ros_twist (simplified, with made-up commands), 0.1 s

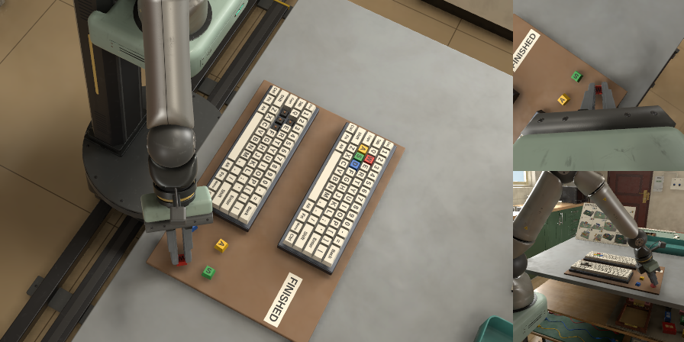R 340 -489 885, 30 -37 -88, -77 -63 0, 11. Camera 595 -966 2166, -15 47 -87, 88 46 10

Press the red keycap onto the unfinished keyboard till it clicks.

twist: {linear: {x: 0.000, y: 0.000, z: 0.005}, angular: {x: 0.00, y: 0.00, z: 0.00}}
gripper: {position: 0.011}
